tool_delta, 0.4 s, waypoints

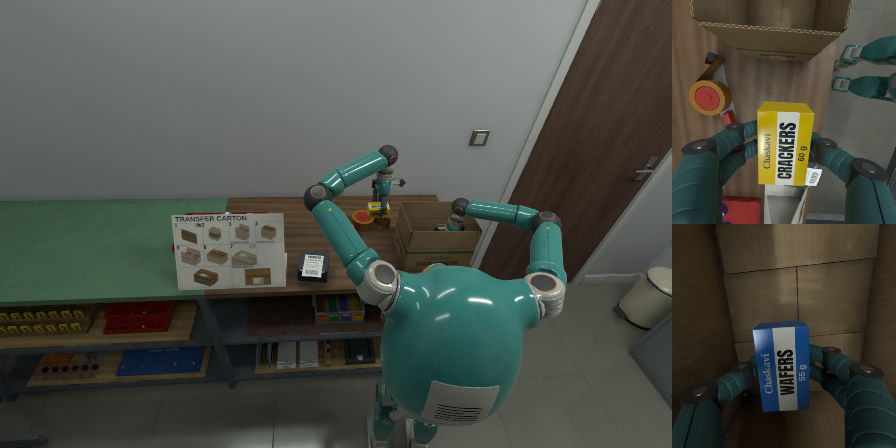R 526 1076 1091, -1 100 -1, -4 1 100, 42, tips 0 -30 145, 12 29 146, -12 29 146. L 203 843 1067, 0 100 0, 10 0 -100, 44, tips 0 31 145, 12 -31 146, -12 -30 146. Base. Camera 1135, 3 66 75, 100 -4 0

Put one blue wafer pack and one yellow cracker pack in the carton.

R500500529500500500485t500511497i500492498m500492498 L500500500500500500485t500490497i500508498m500508498 B500500500
